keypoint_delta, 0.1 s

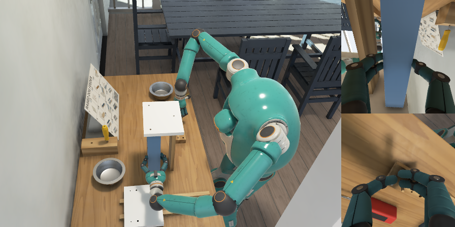R 95 1241 1311, 0 100 1, 65 0 -76, 1, tips 0 -10 129, 12 8 130, -12 8 130. L -40 1111 873, -11 -1 99, -99 2 -11, 53, tips 0 34 145, 12 -36 147, -12 -36 146. Base. Camera 1283, 2 68 73, 100 -4 0

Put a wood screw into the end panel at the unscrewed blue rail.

R500500500492500509508500491t500494501i500507501m500507501 L500501500515499502485499499t500460483i500532492m500533490 B500500500
